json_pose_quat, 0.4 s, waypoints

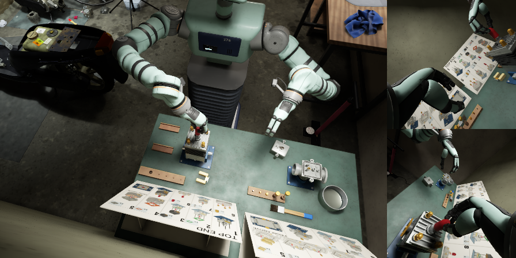R 568 10 260, 1 0 -100, 26 97 0, 7, tips 12 30 104, 20 49 105, 4 49 105. L 507 260 242, 41 -13 -90, -86 26 -43, 37, tips 12 -14 105, 17 -64 105, 4 -64 106. Base. Camera 933 93 969, -45 -12 -89, -24 97 -1
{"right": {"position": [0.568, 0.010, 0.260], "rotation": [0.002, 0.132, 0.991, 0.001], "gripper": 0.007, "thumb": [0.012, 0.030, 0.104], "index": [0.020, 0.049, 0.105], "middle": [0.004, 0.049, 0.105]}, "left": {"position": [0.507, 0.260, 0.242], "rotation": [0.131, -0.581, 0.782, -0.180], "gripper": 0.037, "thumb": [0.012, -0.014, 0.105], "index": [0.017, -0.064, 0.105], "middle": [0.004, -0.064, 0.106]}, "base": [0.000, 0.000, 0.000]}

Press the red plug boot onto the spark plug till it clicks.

{"right": {"position": [0.570, 0.009, 0.250], "rotation": [0.000, 0.131, 0.991, -0.002], "gripper": 0.000, "thumb": [0.014, 0.048, 0.098], "index": [0.018, 0.040, 0.101], "middle": [0.004, 0.040, 0.101]}, "left": {"position": [0.508, 0.260, 0.242], "rotation": [0.131, -0.581, 0.783, -0.180], "middle": [0.004, -0.064, 0.105]}}
